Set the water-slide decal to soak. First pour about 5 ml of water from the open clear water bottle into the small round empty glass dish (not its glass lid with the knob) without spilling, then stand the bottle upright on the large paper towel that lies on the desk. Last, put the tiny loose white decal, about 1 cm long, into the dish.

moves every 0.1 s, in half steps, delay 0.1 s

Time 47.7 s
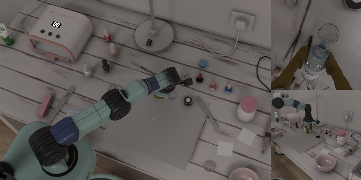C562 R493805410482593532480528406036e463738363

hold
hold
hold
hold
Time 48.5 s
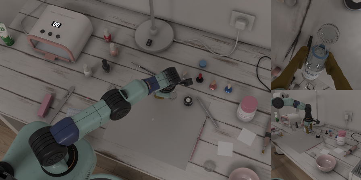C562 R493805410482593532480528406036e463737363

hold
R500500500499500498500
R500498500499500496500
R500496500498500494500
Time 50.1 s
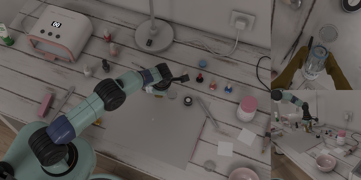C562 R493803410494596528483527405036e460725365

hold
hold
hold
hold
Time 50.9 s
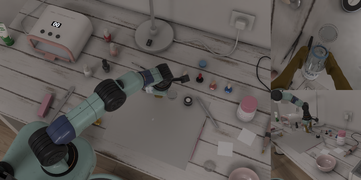C562 R493803409492595529483527405036e461726365

R500504500502500508500
R498504501502500508500
R498504501501500508500
R498504501501500508500
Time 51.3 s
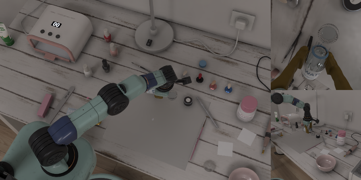C562 R493804410487594530481528406036e462731364

R499504498502500506500
R499502498501500504500
R499500498501500502500
hold
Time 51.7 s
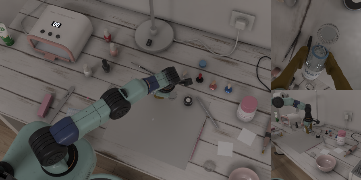C562 R493805410483593531480527406036e463737363

hold
hold
hold
hold
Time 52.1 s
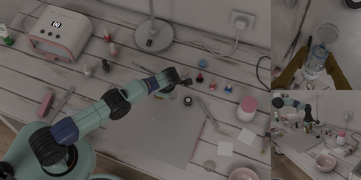C562 R493805409482593531480527406036e463737363

hold
hold
hold
hold
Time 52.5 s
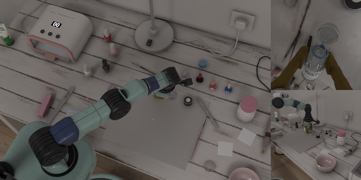C562 R493805409482593531480527406036e463737363

hold
hold
hold
hold
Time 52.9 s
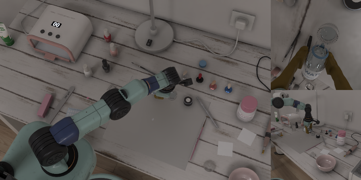C562 R493805409482593531480527406036e463737363

R500498500499500498500
R501496502498500494500
R502494499498500492500
R502494499497500490500
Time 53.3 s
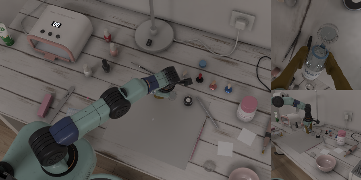C562 R493805410484594531480527406036e462735364

R500494500498500488500
R500494500499500490500
R499494498498500492500
R502496499498500494500
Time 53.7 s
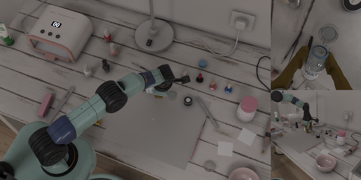C562 R493804410491595529482527405036e461727365

hold
R500498500
hold
hold
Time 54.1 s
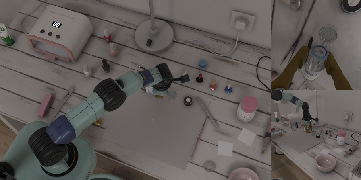C562 R493803409494596528483527405036e461725365

hold
hold
hold
hold
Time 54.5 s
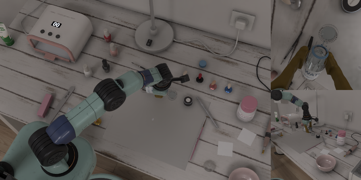C562 R493803409494596529483527405036e460725365

hold
R502496499499500496500
R504490499495500491500
R505486496494500487500
